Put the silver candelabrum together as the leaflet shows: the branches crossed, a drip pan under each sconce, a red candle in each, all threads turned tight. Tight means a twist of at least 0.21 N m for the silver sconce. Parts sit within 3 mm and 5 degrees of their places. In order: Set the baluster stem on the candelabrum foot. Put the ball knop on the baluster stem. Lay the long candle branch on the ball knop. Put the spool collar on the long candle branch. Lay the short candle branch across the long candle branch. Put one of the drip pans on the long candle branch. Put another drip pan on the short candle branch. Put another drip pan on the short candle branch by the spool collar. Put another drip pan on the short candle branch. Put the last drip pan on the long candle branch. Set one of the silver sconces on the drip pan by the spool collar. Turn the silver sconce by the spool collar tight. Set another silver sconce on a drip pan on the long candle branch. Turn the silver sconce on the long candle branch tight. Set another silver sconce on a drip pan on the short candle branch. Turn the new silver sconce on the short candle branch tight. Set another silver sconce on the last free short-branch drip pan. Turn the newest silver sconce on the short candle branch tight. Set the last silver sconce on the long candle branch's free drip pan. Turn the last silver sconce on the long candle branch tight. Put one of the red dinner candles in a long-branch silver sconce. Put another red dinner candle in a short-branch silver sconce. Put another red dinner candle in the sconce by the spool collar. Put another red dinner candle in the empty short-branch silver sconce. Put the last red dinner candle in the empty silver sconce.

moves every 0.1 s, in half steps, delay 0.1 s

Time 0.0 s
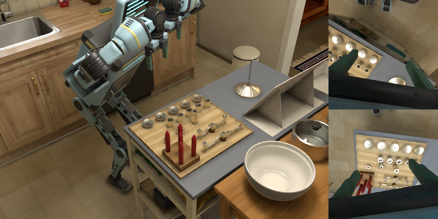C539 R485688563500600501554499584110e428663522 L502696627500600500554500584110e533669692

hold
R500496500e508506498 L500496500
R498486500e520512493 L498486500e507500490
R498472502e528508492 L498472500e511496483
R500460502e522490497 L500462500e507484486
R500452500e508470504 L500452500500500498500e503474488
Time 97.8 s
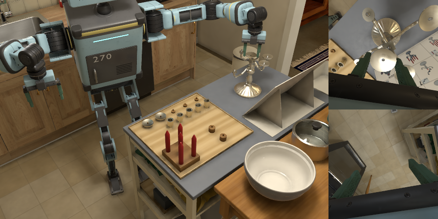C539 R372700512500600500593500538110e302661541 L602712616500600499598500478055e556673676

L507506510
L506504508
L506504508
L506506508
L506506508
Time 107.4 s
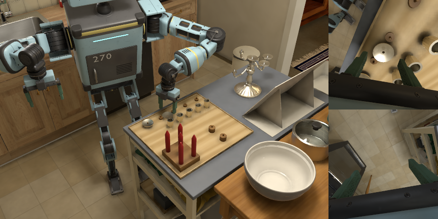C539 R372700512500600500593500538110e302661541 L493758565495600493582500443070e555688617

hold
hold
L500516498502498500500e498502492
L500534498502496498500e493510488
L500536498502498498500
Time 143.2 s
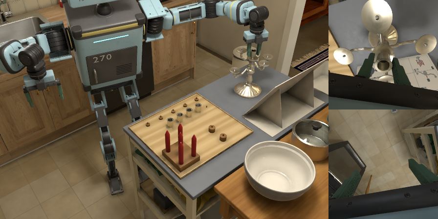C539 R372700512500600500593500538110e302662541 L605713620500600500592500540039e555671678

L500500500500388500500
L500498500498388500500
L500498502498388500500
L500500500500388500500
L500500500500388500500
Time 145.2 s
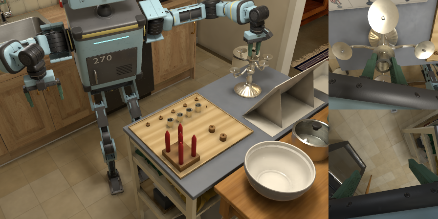C539 R372700512500600500593500538110e302662541 L605712620500600499406500467029e556672678

L498500500500504500500
L498500500500538500500
L500500500500582500500
L500500500500606500500
L500500500500610500500
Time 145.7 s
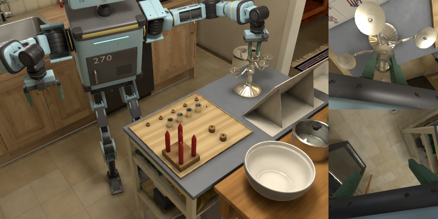C539 R372700512500600500593500538110e302662541 L605712620500600499401500517029e556672678

L500502500500612500500
L500502500500612500500
L500502500500612500500
L500502500500612500500
L502502500500612500500
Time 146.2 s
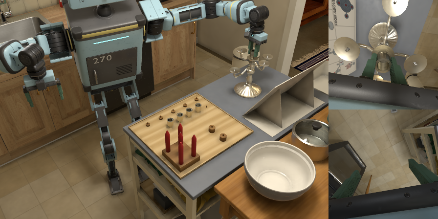C539 R372700512500600500593500538110e302662541 L605712620500600499464500593029e555672678

L502502500500612500500
L502502500500612500500
L502502498500612500500
L502502498500612500500
L502502498500614500500
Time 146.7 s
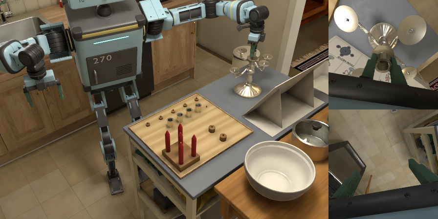C539 R371700512500600500593500538110e302662541 L605712620500600500562500578029e555671678

L502502498500614500500
L500502498500612500500e502504502
L500502498500612500500
L500502496500612500500
L500502496500612500500
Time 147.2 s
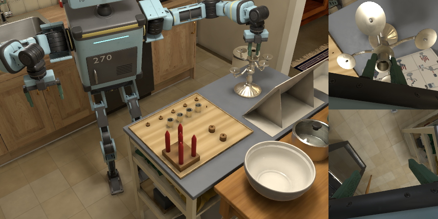C539 R372700512500600500593500538110e302662541 L605712620500600500599500485029e555672678

L500502496500614500500
L500502496500612500500
L498502498500612500500
L498502498500612500500
L498502498500614500500
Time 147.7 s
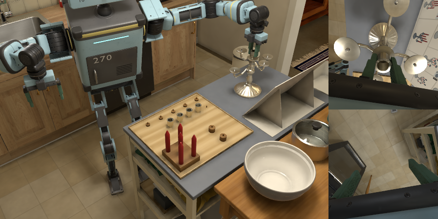C539 R372700512500600500593500538110e302662541 L605712620500600499537499407029e555671678

L498502498500614500500
L498502498500612500500
L498502498500604500500
L498502498500594500500
L498502500500560500500
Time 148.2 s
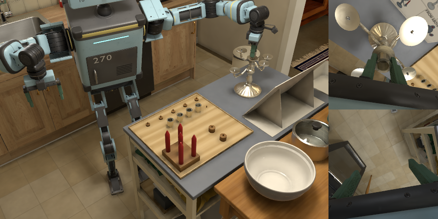C539 R372700512500600500593500538110e302662541 L605713620500600499443499418029e555671678

Re500500498 L498502500500524500500e502508500
hold
hold
hold
L498502500500500500510
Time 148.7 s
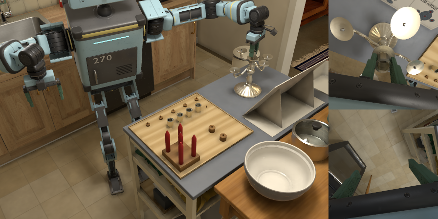C539 R372700512500600500593500538110e302662541 L605713620500600499435499424029e556672678

hold
hold
hold
L500500500500496500500
L500500500500462500500
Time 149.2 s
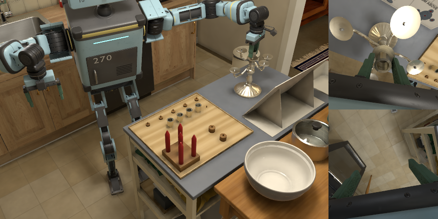C539 R372700512500600500593500538110e302662541 L605713620500600499435499424039e555672678

L500500500500418500500
L500500500500394500500
L500498500500388500500
L500500500500388500500
L500500500500388500500
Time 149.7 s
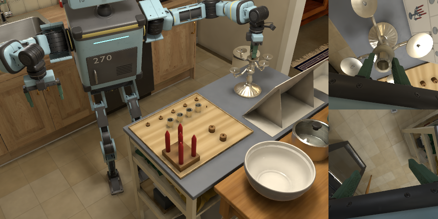C539 R372700512500600500593500538110e302662541 L605713620500600499521499402039e555672678

L500500500500388500500
L500500500500388500500
L500500500500388500500
L500500500500388500500
L500500500500388500500
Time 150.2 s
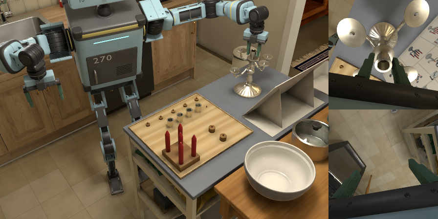C539 R372700512500600500593500538110e302662541 L605713620500600500595500468039e555671678

L500500500500388500500
L500500500500388500500
L500500500498388500500
L500500500498388500500
L500498500500388500500
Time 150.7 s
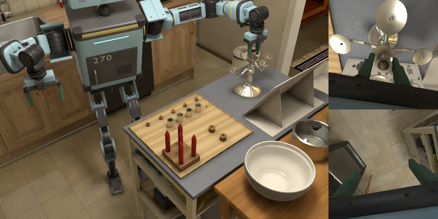C539 R372700512500600500593500538110e302662541 L605713620500600499581500558039e555671678

L500500500500388500500
L500500500500388500500
L500500500500388500500
L500500500500388500500
L500500500498388500500
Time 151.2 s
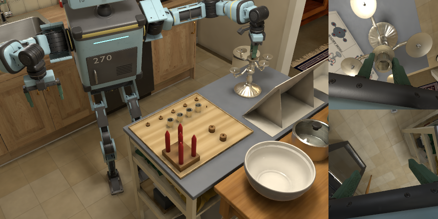C539 R372700512500600500593500538110e302662541 L605713620500600500491500600039e555671678

L500500500498388500500
L500500500500388500500
L500500500500388500500
L500500498500388500500e502506500
L500498500500388500500e504512500
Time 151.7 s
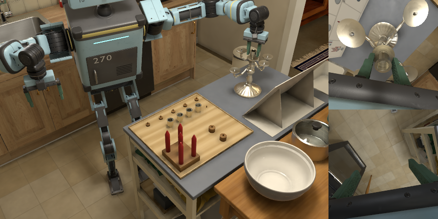C539 R372700512500600500593500538110e302662541 L605713620500600500406500533039e555671678

L500498500500394500500
L500500500500406500500
L500502500500440500500
L500500500500476500500
hold
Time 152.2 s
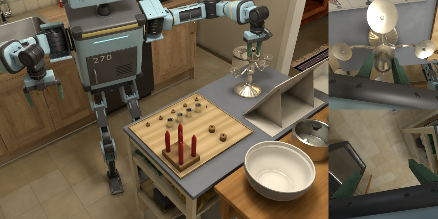C539 R372700512500600500593500538110e302662541 L605712620500600499406500467039e556672678

L500500500500500500461
hold
hold
hold
L500500500500504500500
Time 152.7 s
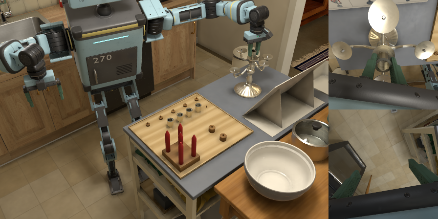C539 R372700512500600500593500538110e302662541 L605712620500600499406500467029e556672678

L500500500500538500500
L500500500500582500500
L500500500500606500500
L500500500500610500500
L500500500500612500500
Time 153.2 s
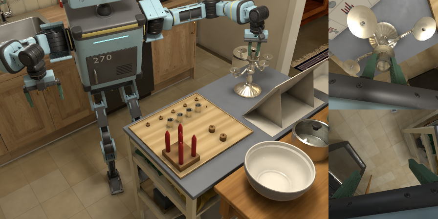C539 R372700512500600500593500538110e302662541 L605712620500600499407500536029e555671678

L500500500500612500500
L500500500500612500500
L500500500500612500500
Re500500498 L500500500500612500500e502508498
L500500500500612500500
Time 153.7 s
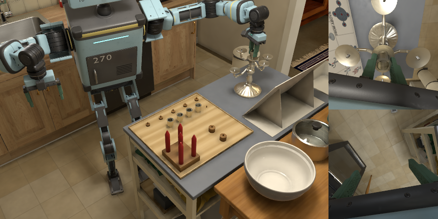C539 R372700512500600500593500538110e302662541 L605712620500600499474501596029e555671678

L500500498500612500500
L500500498500612500500
L500500498500614500500
L500500498500614500500
L500500498500612500500
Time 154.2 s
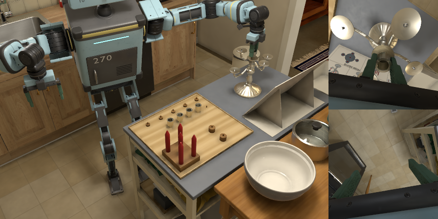C539 R372700512500600500593500538110e302662541 L605712620500600499577500563029e555672678

L500500498500612500500
L500500498500612500500
L500500498500612500500
L500500498500612500500
L500500498500612500500
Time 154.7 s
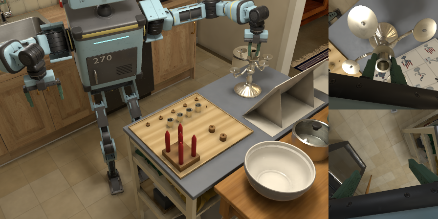C539 R372700512500600500593500538110e302662541 L605713620500600499594500465029e555671678

L500500498500612500500
L500502498500614500500
L500502498500612500500
L500502498500612500500
L498502498500612500500e502504502
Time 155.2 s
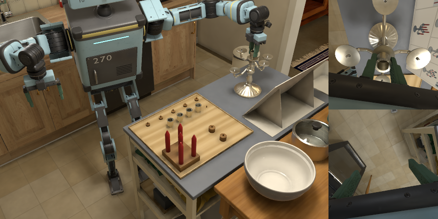C539 R372700512500600500593500538110e302662541 L605713620500600499518499402029e555671678

L498502498500612500500
L498502498500606500500
L498502498500594500500
L498502498500562500500
L500502500500526500500
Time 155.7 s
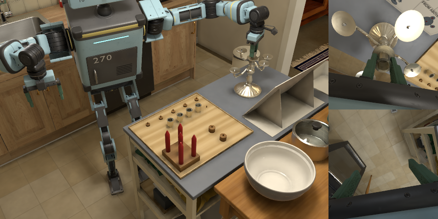C539 R372700512500600500593500538110e302661541 L605713620500600499437500423029e556672678

hold
hold
L498502500500500500510
hold
L500500500500496500500
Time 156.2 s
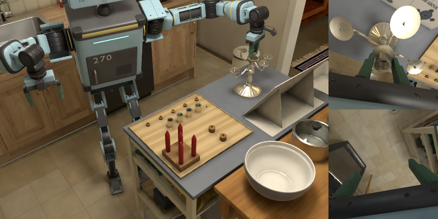C539 R372700512500600500593500538110e302661541 L605713620500600499434499425039e555671678

L502498500500460500500
L500500500500418500500
L500500500500394500500
L500500500500388500500
L500500500500388500500
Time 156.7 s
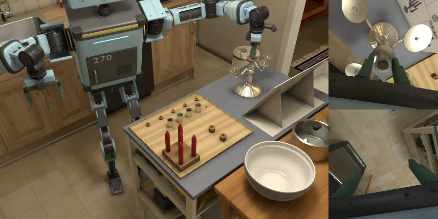C539 R372700512500600500593500538110e302661541 L605713620500600499490499401039e555671678

L500500500500388500500
L500500500500388500500
L500500500500388500500
L500500500500388500500
L500500500500388500500
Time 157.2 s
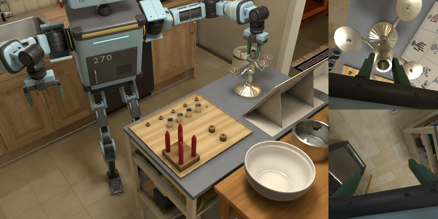C539 R372700512500600500593500538110e302661541 L605713620500600499586500450039e555671678

L500500500500388500500
L500498500500388500500
L500498500500388500500
L500500500500388500500e504506498
L500500500500388500500
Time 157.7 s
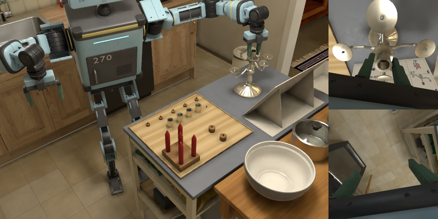C539 R372700512500600500593500538110e302661541 L605713620500600500587500549039e555671678

L500500500500388500500
L500502500500388500500
L500500500500388500500
L500498500500388500500
L500500500500388500500
